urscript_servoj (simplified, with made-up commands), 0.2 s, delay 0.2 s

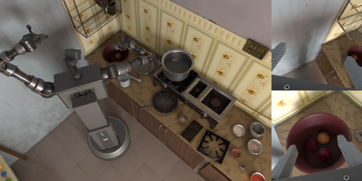R joints 41 70 -23 134 -79 -31 -53, 515 -399 1175, 73 10 -67, 14 -99 0, 75. L joints 166 34 -98 118 -80 25 -10, 425 193 1574, 74 -10 -67, -14 -99 0, 110. Torso joints 883. Base. Camera -929 -244 2692, 50 -10 -86, -29 -96 -6
right: servoj([0.7160, 1.2139, -0.3954, 2.3333, -1.3703, -0.5353, -0.9300])
right: rq_move(81)
left: servoj([2.9024, 0.5915, -1.7053, 2.0535, -1.3959, 0.4371, -0.1703])
left: rq_move(0)
set_torso([0.883])
set_base([0.000, 0.000, 0.0000])

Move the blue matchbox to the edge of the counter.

right: servoj([0.7157, 1.2181, -0.3943, 2.3417, -1.3707, -0.5349, -0.9229])
left: servoj([2.9093, 0.5928, -1.7010, 2.0591, -1.3979, 0.4422, -0.1650])
set_base([0.070, -0.002, -0.0500])
